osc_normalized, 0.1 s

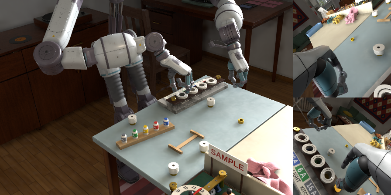R 552 -134 883, 1 0 -100, 94 34 0, 22, tips 22 29 153, 23 87 155, 9 54 93. L 669 134 836, 0 -1 -100, -94 34 0, 6, tips 24 -38 133, 27 -75 135, 9 -55 82. Base. Camera 1503 -1176 1673, -65 57 -51, 68 73 -6

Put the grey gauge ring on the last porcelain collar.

[0.006, -0.136, 0.003, 0.000, 0.000, 0.000, 0.63, 0.000, 0.000, 0.000, 0.000, 0.000, 0.000, 0.000, 0.000, 0.000, -0.074, -0.123, 0.017, 0.000, 0.000, 0.000, 1.00, 0.000, 0.000, 0.000, 0.000, 0.000, 0.000, 0.000, 0.000, 0.000, 0.000, 0.000, 0.000]
